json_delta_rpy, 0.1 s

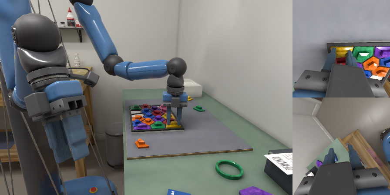R 358 -449 177, 34 -27 -90, -88 26 -41, 39. L 545 -4 46, 0 -1 -100, -100 -7 0, 30. Base. Camera 532 -714 377, -14 94 -31, 99 15 1

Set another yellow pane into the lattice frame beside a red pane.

{"left": {"position": {"x": -0.4, "y": -0.1, "z": -1.3}, "grip": 0.43}}
